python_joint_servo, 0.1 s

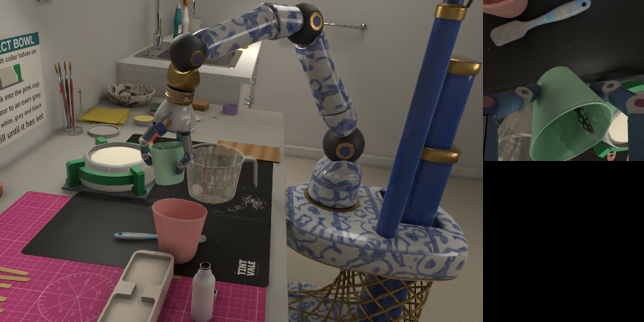R joints 3 24 45 90 -25 69 84, 491 223 148, 14 -4 -99, 79 -60 13, 62, tips 0 -37 146, 34 21 146, -35 19 146. Torso joints 378. Base. Camera 294 1059 549, 3 -91 -41, -99 -8 10
arm.servo_j([0.058, 0.414, 0.790, 1.575, -0.438, 1.212, 1.469])
arm.gripper.move(0.062)
arm.move_thumb(0.000, -0.037, 0.146)
arm.move_index(0.034, 0.021, 0.146)
arm.move_middle(-0.035, 0.019, 0.146)
torso.move(0.378)
base.move(0.000, 0.000, 0.000)

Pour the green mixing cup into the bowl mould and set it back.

arm.servo_j([0.133, 0.257, 0.907, 1.818, -0.424, 1.061, 1.239])
arm.gripper.move(0.047)
arm.move_thumb(0.000, -0.017, 0.139)
arm.move_index(0.008, 0.005, 0.137)
arm.move_middle(-0.010, 0.005, 0.137)
